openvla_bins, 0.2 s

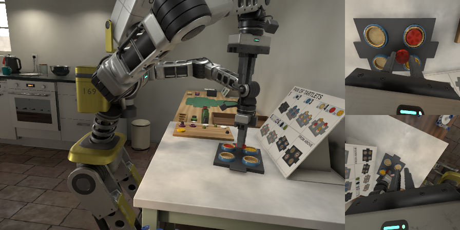R 205 -99 618, -5 97 25, -90 7 -44, 12. L 268 108 851, -5 97 25, 51 -19 84, 36. Base. Camera 362, 5 -97 -25

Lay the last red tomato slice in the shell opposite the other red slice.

128 128 128 128 128 128 27 134 136 99 128 128 128 81 128 128 128
